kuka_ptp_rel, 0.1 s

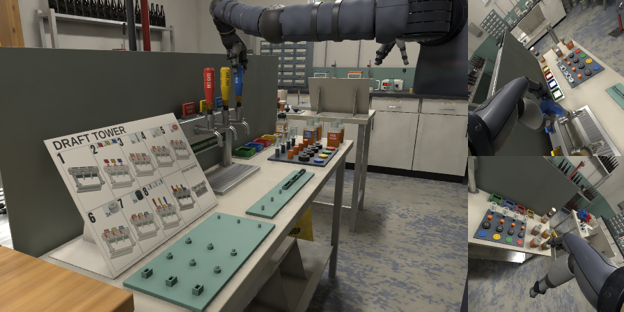R joints 110 94 -89 129 -99 77 -144, 420 -380 1226, 0 0 -100, 100 0 0, 96, tips 15 -12 123, 21 106 124, 4 106 125, -13 107 122, -28 104 102. L joints 88 24 -63 41 97 -83 -50, 700 191 1200, -2 1 -100, -41 91 2, 30, tips 15 -21 124, 24 -66 125, 6 -66 125, -10 -42 56, -22 -42 51. Torso joints 827. Base. Camera -282 1060 1233, 73 -63 -26, -65 -76 0

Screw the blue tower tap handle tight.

R: PTP_REL {A1 0.17, A2 -0.04, A3 0.20, A4 -0.08, A5 0.24, A6 0.27, A7 -0.08}
L: PTP_REL {A1 0.62, A2 3.09, A3 -3.49, A4 6.96, A5 -2.78, A6 4.69, A7 13.28}
L: GRIP(39.1)
L: SET_index({index_x 0.0, index_y -2.0, index_z -0.1})
L: SET_middle({middle_x 0.0, middle_y -2.4, middle_z -0.1})
L: SET_ring({ring_x 0.2, ring_y 2.1, ring_z 2.1})
SET_torso({t1 -1.7})
